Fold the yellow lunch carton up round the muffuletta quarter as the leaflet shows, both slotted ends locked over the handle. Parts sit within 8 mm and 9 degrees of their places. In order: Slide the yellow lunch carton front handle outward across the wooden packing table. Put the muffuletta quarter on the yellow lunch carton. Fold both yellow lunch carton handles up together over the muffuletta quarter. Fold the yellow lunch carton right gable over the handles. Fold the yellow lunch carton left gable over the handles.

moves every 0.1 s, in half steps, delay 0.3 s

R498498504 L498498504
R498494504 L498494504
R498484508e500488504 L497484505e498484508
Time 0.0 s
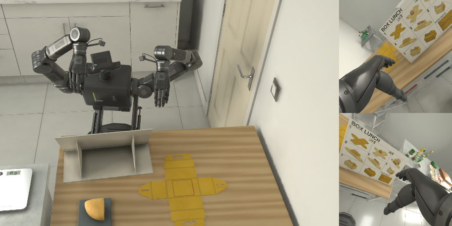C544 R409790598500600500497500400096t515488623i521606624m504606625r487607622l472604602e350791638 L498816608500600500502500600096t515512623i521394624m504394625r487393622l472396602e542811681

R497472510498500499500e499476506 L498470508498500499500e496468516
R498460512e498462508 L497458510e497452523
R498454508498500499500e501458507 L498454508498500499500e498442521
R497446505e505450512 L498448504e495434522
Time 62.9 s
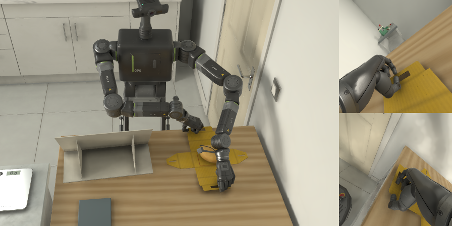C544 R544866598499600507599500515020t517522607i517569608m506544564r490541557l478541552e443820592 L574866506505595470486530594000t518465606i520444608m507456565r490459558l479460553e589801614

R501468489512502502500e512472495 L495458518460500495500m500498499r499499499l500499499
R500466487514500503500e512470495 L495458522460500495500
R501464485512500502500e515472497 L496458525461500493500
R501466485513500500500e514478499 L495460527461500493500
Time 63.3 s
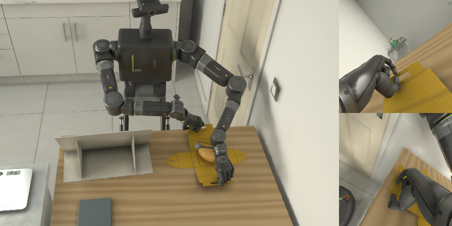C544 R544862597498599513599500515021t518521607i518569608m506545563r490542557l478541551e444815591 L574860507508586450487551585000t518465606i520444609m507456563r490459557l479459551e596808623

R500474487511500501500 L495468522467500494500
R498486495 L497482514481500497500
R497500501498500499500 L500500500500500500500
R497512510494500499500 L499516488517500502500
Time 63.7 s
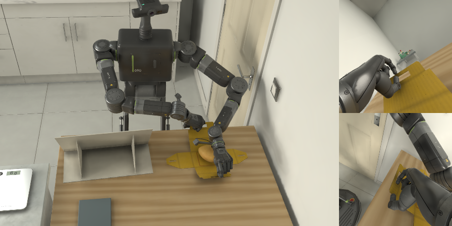C544 R545855594496597524599500515021t518522607i518569608m506545563r490542556l478542551e446810590 L573851511511567426490574566001t518465606i520444609m507455562r490458556l478458551e599816630

R495520513489500499500 L500526482528500503500
R495524513488500498500 L500528482531500505500
R495524513486500497500 L501528485531500505500
R495526513488500498500 L500530487532500503500e487462466
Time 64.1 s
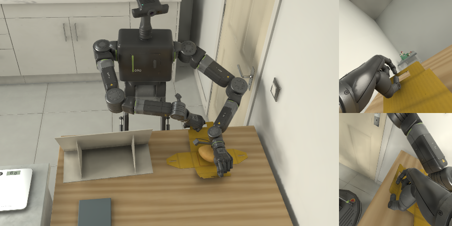C544 R545856594496597522599501515021t518522607i518569608m506545563r490542556l478542551e447810590 L573852511511569428490573568001t518465606i520444609m507455562r490458556l478458551e599817631

R496522512488500498500 L500530487534500504500
R498518508490500497500 L499526488534500504500
R497510505494500499500 L499516493525500504500
L498506499
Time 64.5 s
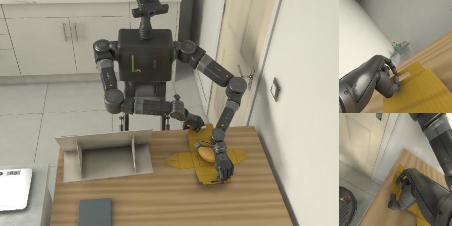C544 R545861596497599514599500515021t518522607i518569608m506545563r490542556l478542551e445811590 L574859508508583445488556582001t518465606i520444609m507455562r490458556l478458551e597812625

R498500504 L499500502
Li500509494r500499500
hold
hold
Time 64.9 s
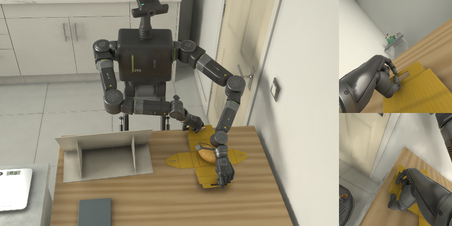C544 R544864597498599510599501515021t518522607i518569608m506545563r490542556l478542551e444811590 L574862507506590457486543589001t518465606i520444609m507455562r490458556l478458551e594806620

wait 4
Rt499504498i500496498 L498494504t501497499i501505497
R499496502499502497500t501500500i500499500 L498492504503500499500t500499500i500501500
R496490503494504486500t500499500i500501500 L499494502509500500500t500501500i500499500
R493484501488508476500t500498500i500502500 L501496503517500502500t500502500i500498500
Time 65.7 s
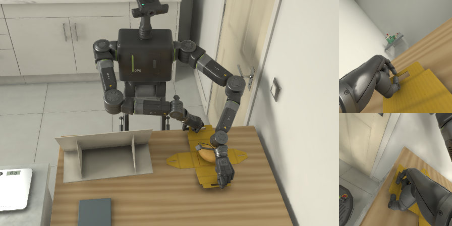C544 R544864597498599510599501515021t517522607i518569608m506545563r490542556l478542551e444811590 L574863507506590457486543589001t517465606i518444609m507455562r490457556l478458550e594806620

R490482502488512471500t499497500i500505500m500500501r500500501l500500501 L501496503523500503500t500503500i500497500
R491484504489518474500t498495500i499507500m500499505r500500503l500498504 L499494502525500504500t500507501i499491499m500501505r500501502l500502504
R491492509492526480500t499497500m500498507r500499504l501497504e468510497 L502494501526500502500t499512500i498487499m500502507r500502506l500501503
R494498511494532486500t499499499m500498508r500498507l501499503 L504494502526500502500t498515501i498484499m500502507r500501504l501502505
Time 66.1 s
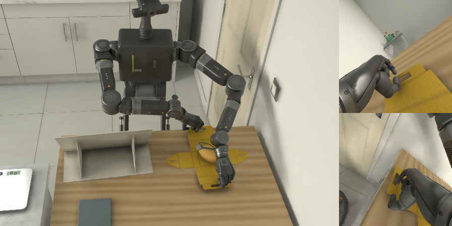C544 R545862597506600506599493513022t518521607i518570608m506545563r490542556l478542551e440812589 L574863507506593462486538591002t517466606i518443609m507455562r490457556l478458550e593803618

R494500511497536489500m500500506r500499505l501498503 L504494505525500504500m500500506l500501502e477476474
R497500510497538489500m500500504r500500504l501498503 L504496505525500504500t499505500i499494500m500500505r500500502l500500502
R495498509497538489500r500500502l501499503 L506496506525500504500t501501500l500500502
R494500508497538489500m500500501r500500502 L505500507525500504500i500499500r500500502
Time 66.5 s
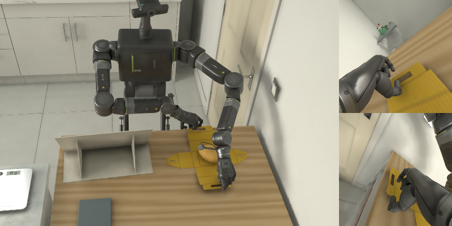C544 R544861597520598499598480500029t516517607i517577608m506544568r490541560l478540554e432815588 L575862507504597477486524596017t517476606i517432608m507456568r490459560l478459554e590796614

R494500508497536489500 L507500508525500504500r500500502
R495502509497536489500l500501501 L507502508526500502500r500500502l500500502
R495500509497536489500 L508500506526500502500r500500502
R496500507496536491500e519540528 L508500506523500503500l501500501
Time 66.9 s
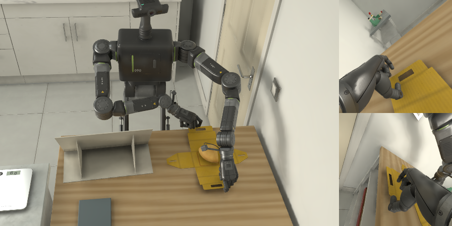C544 R543861599526596490592472473028t516517607i517577608m506543574r490540565l479538558e431826593 L576862509501600496485504599028t516483607i516423608m507457574r490459563l478460557e586794610

R496498507498526492500l500500501 L506498506517500502500r500501501l501500501
R497498505498518495500 L503500506511500501500r500501501
Ll500501501
hold
